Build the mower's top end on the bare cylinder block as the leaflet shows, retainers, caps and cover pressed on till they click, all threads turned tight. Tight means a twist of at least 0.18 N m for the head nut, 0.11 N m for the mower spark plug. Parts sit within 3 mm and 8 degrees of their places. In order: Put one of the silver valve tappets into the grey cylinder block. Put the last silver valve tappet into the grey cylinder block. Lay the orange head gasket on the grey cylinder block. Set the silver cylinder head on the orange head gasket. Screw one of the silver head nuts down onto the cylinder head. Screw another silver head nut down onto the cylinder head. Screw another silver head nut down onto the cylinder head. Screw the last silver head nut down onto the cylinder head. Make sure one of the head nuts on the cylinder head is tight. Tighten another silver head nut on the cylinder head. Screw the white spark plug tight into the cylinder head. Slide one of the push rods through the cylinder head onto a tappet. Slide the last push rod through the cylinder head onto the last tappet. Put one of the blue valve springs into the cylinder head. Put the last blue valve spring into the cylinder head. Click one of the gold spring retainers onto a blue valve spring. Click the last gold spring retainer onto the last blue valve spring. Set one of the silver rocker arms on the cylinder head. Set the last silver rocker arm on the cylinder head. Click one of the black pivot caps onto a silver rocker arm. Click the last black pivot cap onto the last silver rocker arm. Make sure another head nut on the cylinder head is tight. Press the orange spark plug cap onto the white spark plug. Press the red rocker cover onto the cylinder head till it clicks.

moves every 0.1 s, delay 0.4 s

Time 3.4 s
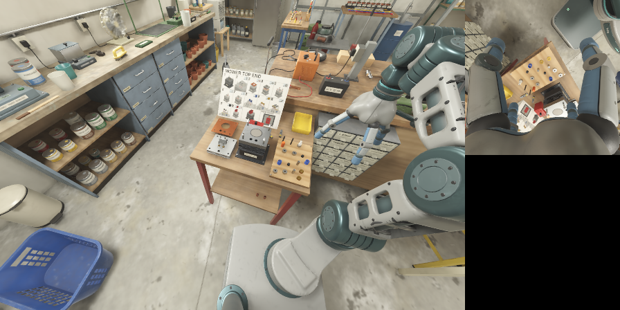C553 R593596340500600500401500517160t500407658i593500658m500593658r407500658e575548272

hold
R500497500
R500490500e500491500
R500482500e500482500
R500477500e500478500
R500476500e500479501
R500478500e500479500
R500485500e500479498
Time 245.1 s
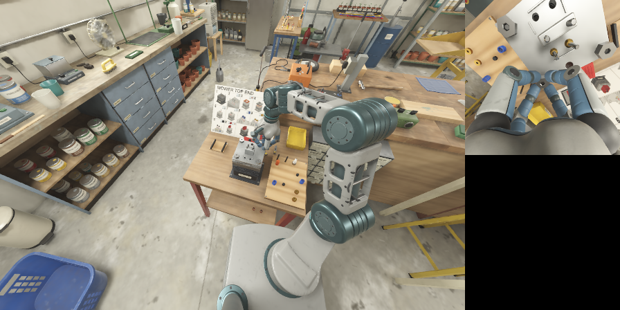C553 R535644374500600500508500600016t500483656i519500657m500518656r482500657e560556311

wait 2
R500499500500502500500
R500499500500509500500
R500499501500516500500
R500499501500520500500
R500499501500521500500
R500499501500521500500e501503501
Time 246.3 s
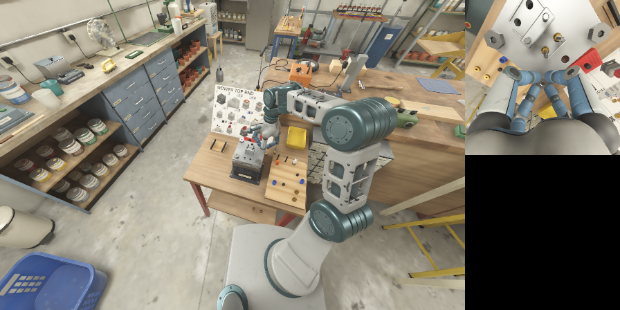C553 R535645374500600500537500593015t500483656i518500657m500518656r482500657e560556311

R500499501500512500500
R500499501500510500500t500532476
R501499501500509501500
R502499501500508501500
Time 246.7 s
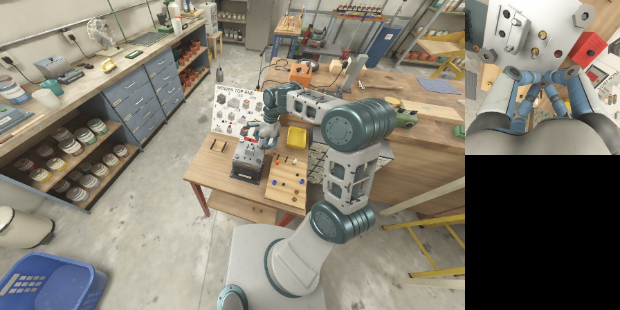C553 R535645374500600500561500579015t500484656i518500657m500518656r481500657e560556311

R503499502500509500500t500528480m500449454r550500453
R503499502500514500500
R503499502500519500500
R504499502500517501500
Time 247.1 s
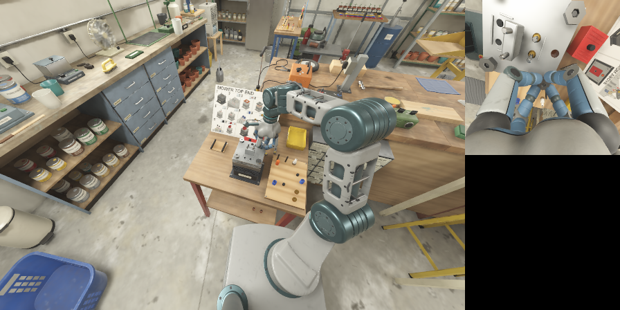C553 R534644374500600500570500571015t500486654i517500656m500520657r482500657e560556311

R504499501500512501500
R504499501500510500500t500528481i453501457m499449453r550501453
R504499501500510500500i453501456m499448452r549501453
R501500500500498500500i453501456m499448452r549501453
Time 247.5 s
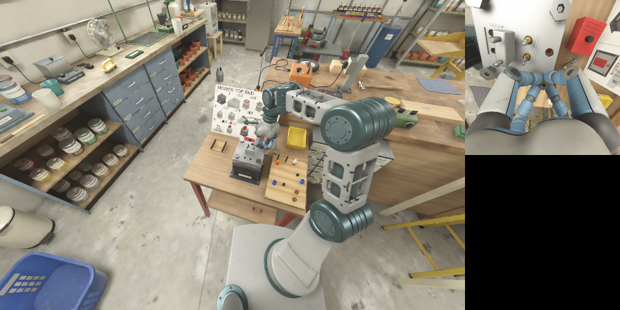C553 R534644374500600500582500557015t500486654i517500656m500521657r482500657e560556311

Ri453502456m499448452r549501453
Ri453502457m499448452r549502453
Rt500526482i454502456m499448451r549502453
Ri454502456m499448451r549502453
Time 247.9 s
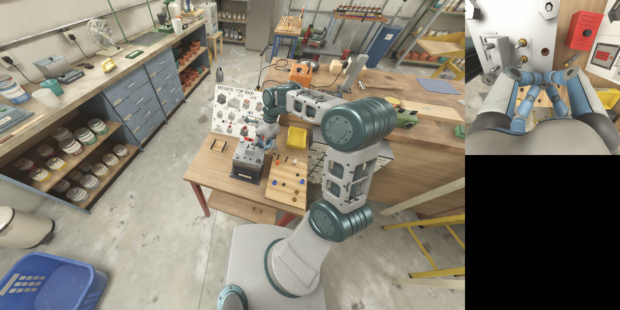C553 R534644374500600500587500550016t500486654i517500656m500521658r482500657e560556311

R500500500500500500500i454502456m499448451r549502453
Ri454503457m499448451r549502453
Rt500526483i454503457m499447451r549503453
Ri454503456m499447450r549503452
Rt500521487i460502467m499454463r543502464
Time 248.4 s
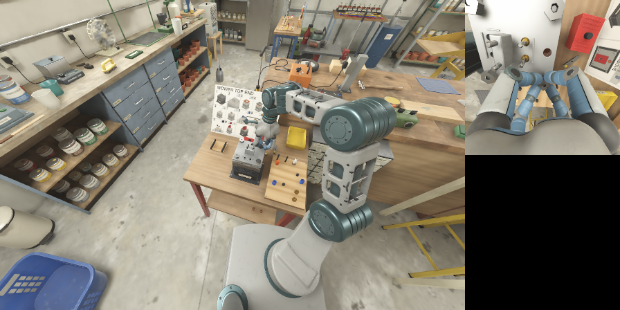C553 R534644374500600500584499554015t500487654i517500656m500521658r482500657e559556311

R501500500500502501500t500508495i483501490m500479489r519501489
R501500501500503501500t500499500i501500500m500501500r499500500
Rt500497500i503500500m500503500r497500500
R501500500t500496500i503500500m500504500r496500500
R501500500
Rm500501500
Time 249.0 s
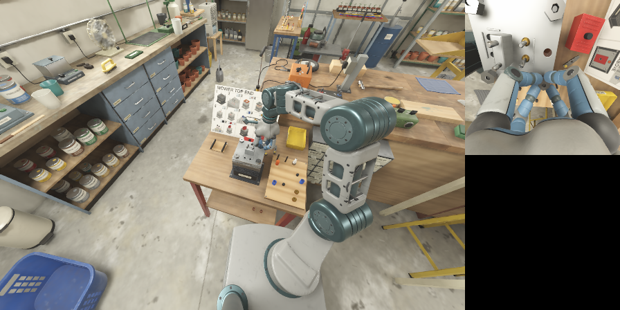C553 R534644374500600501584499554017t500487654i518500656m500523658r482500657e559555311

Rm500499500
hold
Rt500498501i502500500r499500500
Rt500496502i503500501r498500500
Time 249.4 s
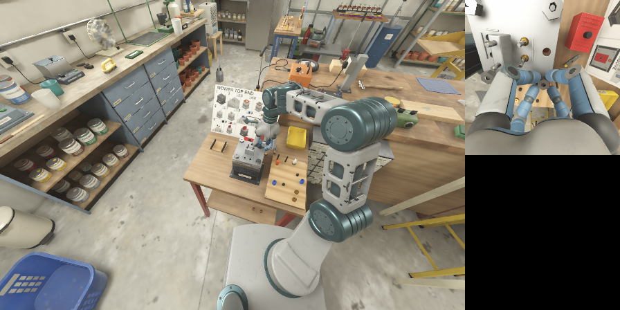C553 R534644374500600500585500553025t500482654i521500657m500526658r477500657e559555311

Rt500495502
Rt500495502i502500501
Ri502500500
hold
Ri501500500
hold
R500498500
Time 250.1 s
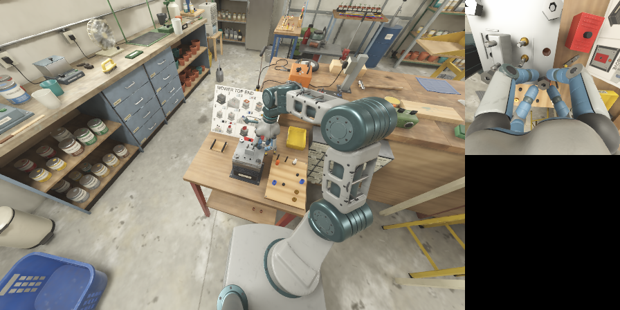C553 R534644374500600500585500553029t500477657i524500657m500525658r475500657e559555311

R500490500500498500500
R503480500500495500500
R519480500500482500500
R537487501500467500500m500499499
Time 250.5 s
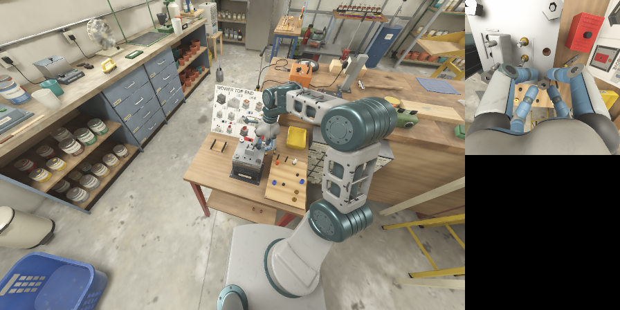C553 R534644374500600500585500553031t500476657i525500657m500525658r475500657e559555311

R548503501500457500500t500503499i495500498m500494497r505500498
R551518501499452500500t500501500i499500500m500499500r501500500
R550527501499450499500t500502499i496500499m500496499r503500499
R548530501500449500500t500499501i502500501m500502501r498500501
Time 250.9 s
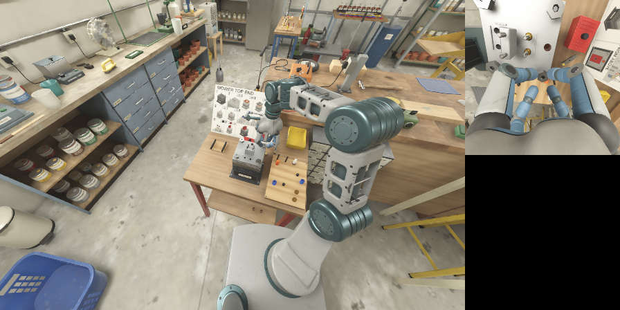C553 R537638374500600501578500563031t500475657i525500657m500525658r475500657e562554309

R547532500501449500500t500502499i497500499m500497499r503500499
R546534500501449500500t500500501i501500501m500501501r499500501
R544535501500453499500m500501501e519516508
R540535501500460499500t500499501
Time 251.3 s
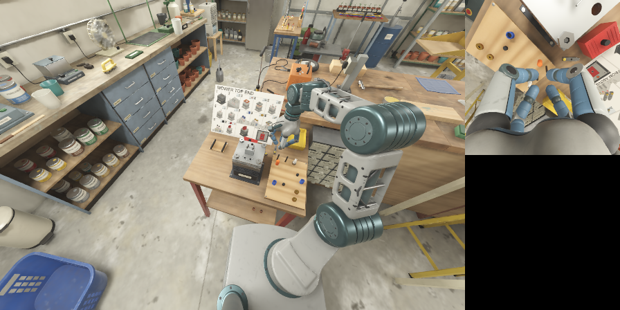C553 R558644375500600500521500598026t500477657i523500657m500522657r477500657e570555307

R526530500501473500500r500500501
R511524500501487500500
R502513500500495499500i499500500r501500500
R500504500
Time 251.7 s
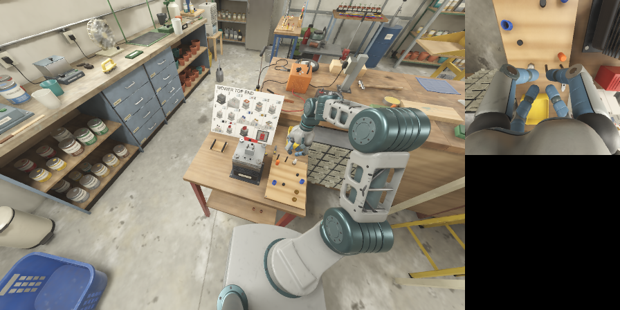C553 R578658375500600500450500587026t500477657i523500657m500522657r477500657e578560311

hold
hold
hold
R500507500t500501500m500499500r501500500
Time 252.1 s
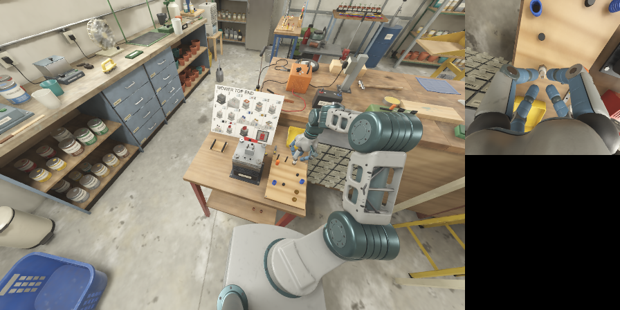C553 R585669375500600500429500571027t500477658i523500658m500523658r477500658e582565314

R500513500t500504499i495500498m500495498r506500498
R500516500t500504500i497500500m500497500r503500500
R500515501t500503498i495500498m500496498r504500498
R500512500t500501500i499500501m500499501r501500501
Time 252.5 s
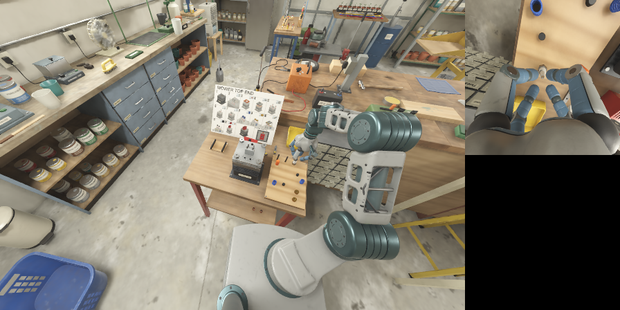C553 R585669375500600500429500571027t500477658i522500657m500523658r478500658e581565314

R500508500t500502499i497500499m500497499r503500499
Rt500505498i494500497m500493497r507500497
Rt500499500i499500500m500499500r501500500
R500500500t500501500i496500499m500496499r504500499
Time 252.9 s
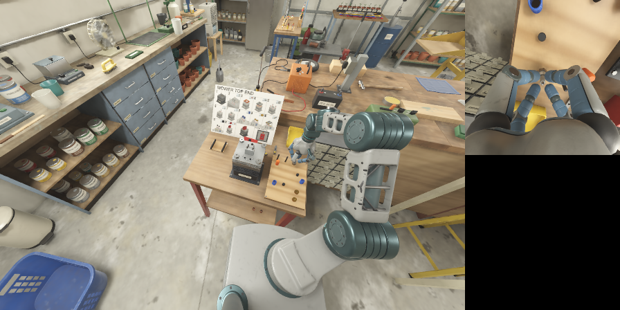C553 R585675375500600499429500571019t500481656i518500656m500519656r482500656e581567317

Rt500501502i500500502m500500502r500500502
Ri499500502m500499502r501500502
Rt500503501i504500502m500498502r497500502
Rt500504501m500496501
Rt500505500i503500500m500495500r497500500
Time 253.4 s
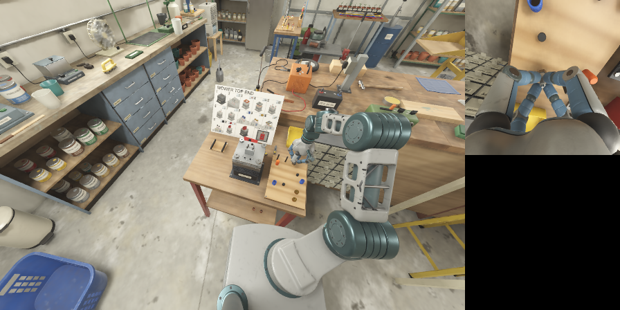C553 R585677375500600500429500571014t500483656i515500656m500515656r485500656e581568318

Rt500501499i496500499m500497499r504500499
Rt500504496i491500496m500493495r509500496
Rt500507495i487500494m500488492r513500494
Ri489500495m500488493r511500495
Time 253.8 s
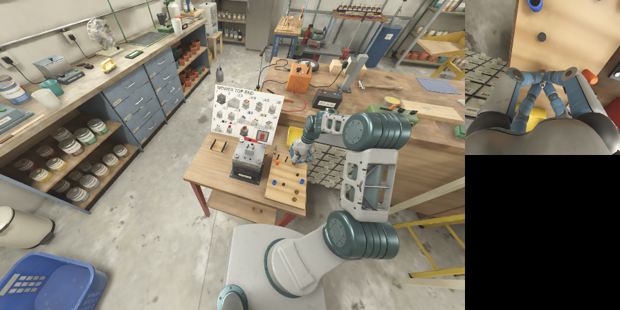C553 R585677375500600500429500571009t500486658i517500658m500514658r484500658e581568318

hold
hold
R499490500500499500500
R497477500500495500500
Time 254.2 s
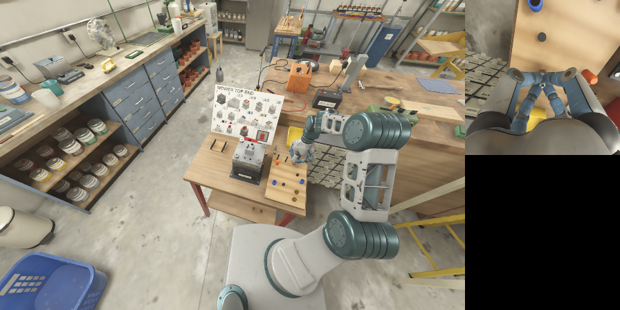C553 R585677375500600500429500571006t500487657i513500656m500512657r487500656e581568318

R488465501500483500500
R477457501500470500500
R466454502500459500500
R460455503500454500500
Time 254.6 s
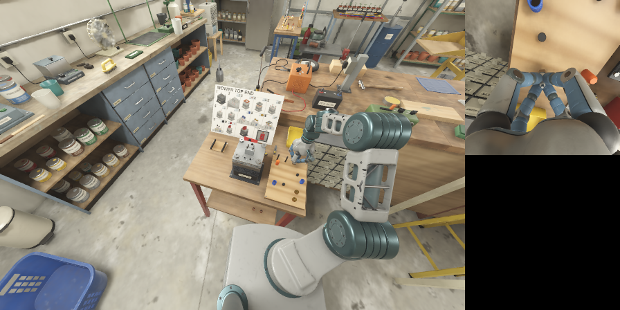C553 R585675375500600500429500571006t500487657i513500656m500512657r488500657e581567317

R458458503500451500500
R458461503499451500500
R458463503499451500500
R457465503500451500500e485499501
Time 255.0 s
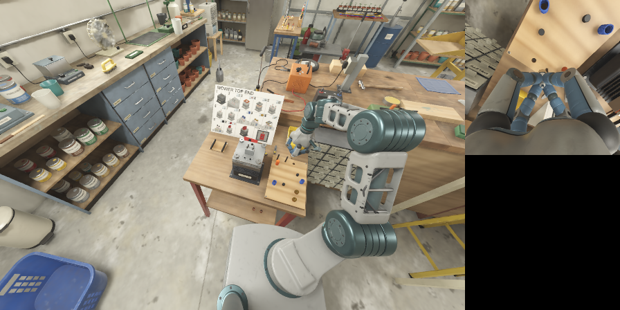C553 R576658376500600500407500537006t500487657i513500656m500512657r488500657e577561311

R456467503500451500500
R455468503500451500500
R450471504499450500500
R447477504499451500500
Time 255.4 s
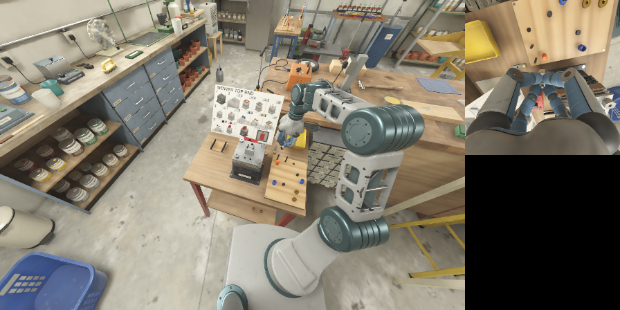C553 R558641377500600500406500466006t500487657i513500656m500512657r488500657e570557308

R452496503500457500500
R461514502500465500500
R478522501500477501500
R492521501500488501500
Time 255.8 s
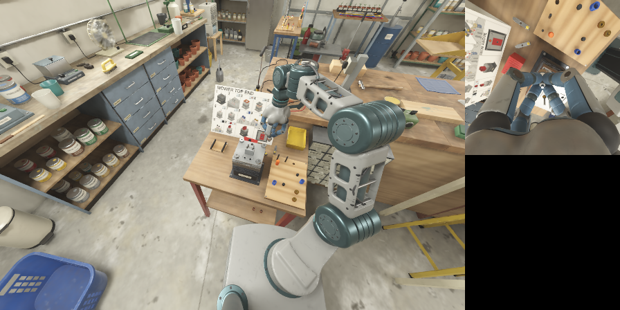C553 R538627378500600500453500412006t500487657i513500656m500512657r488500657e562557311

R500513500500495501500
hold
hold
hold
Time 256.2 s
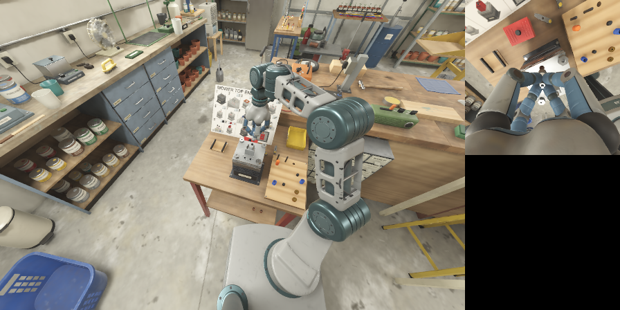C553 R521630379500600500504500400006t500487657i513500656m500512657r488500657e554559315

hold
hold
R500502499
R500504498
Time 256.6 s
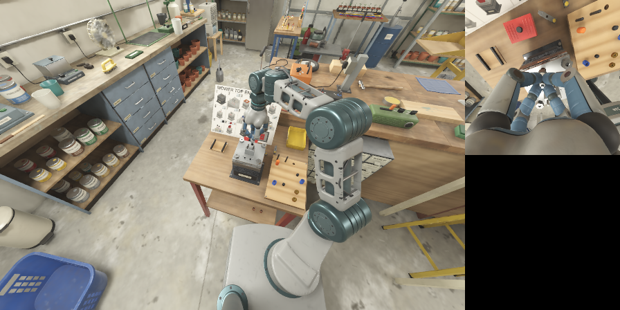C553 R521633379500600500508500400006t500487657i513500656m500512657r488500657e554559316

R500505498
R500504499
R500505500
R500505500
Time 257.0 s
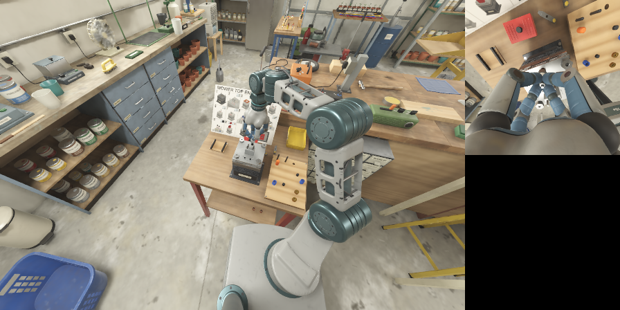C553 R521634379500600500508500400006t500487657i513500656m500512657r488500657e554559316

R500505500
R501505500
hold
hold
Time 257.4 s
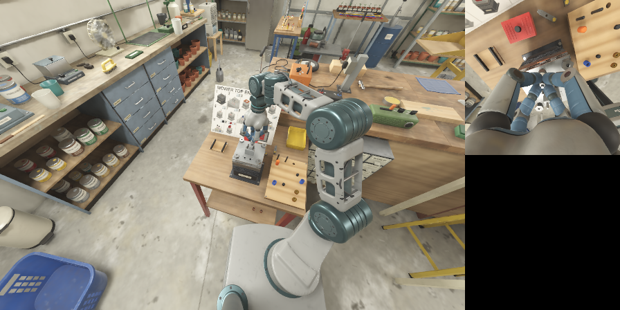C553 R521636379500600500508500400006t500487657i513500656m500512657r488500657e554560316

R500501500500524500500e500503501
R500501500500548500500i491499495m500489494r510499494
R500501500500558500500
R500501500500559499500
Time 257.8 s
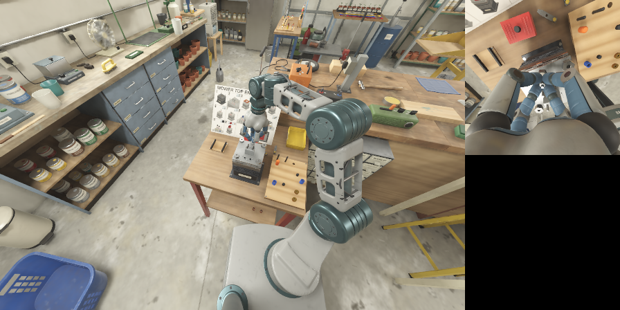C553 R521637379500600500508500400006t500487657i513500656m500512657r488500657e554560316

R500501500500558500500
R500501500500558500500
R500501500499558500500
R500501500499559500500e500502502
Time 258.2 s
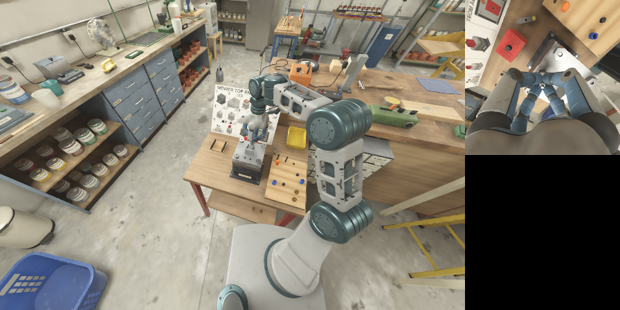C553 R521637379500600500445500417006t500487657i513500656m500512657r488500656e554560316

R500501500500559500500
R500501500500558500500i491499495r510499495
R500501500500558500500
R500501500500558500500
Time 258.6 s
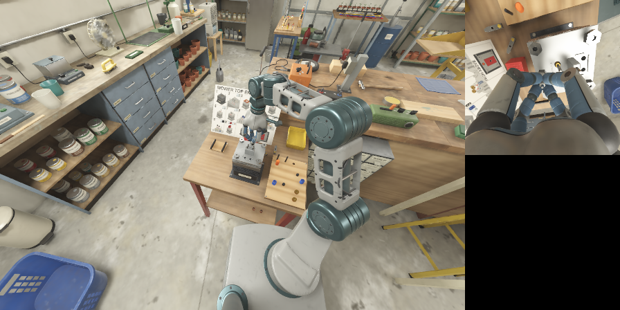C553 R521637379500600500401500488006t500487657i513500656m500512657r488500656e553559316

R500501500500558500500
R500501500500558500500i491499495r510499495
R500501500500558501500i491499495r510499495e501501501
R500501500500558501500i491499495r510499495
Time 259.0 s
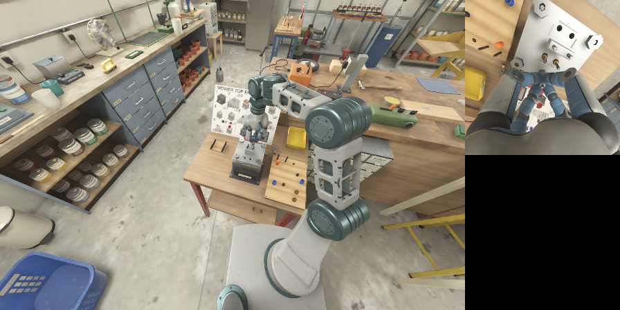C553 R521638379500600500426500567006t500487657i513500656m500512657r488500656e553559316

R500501500500559500500i491499496r510499495
R500501500500559500500i490499495r510499495
R500500500500558500500i491499495r510499495
R500500500500558500500i491499495r510499495
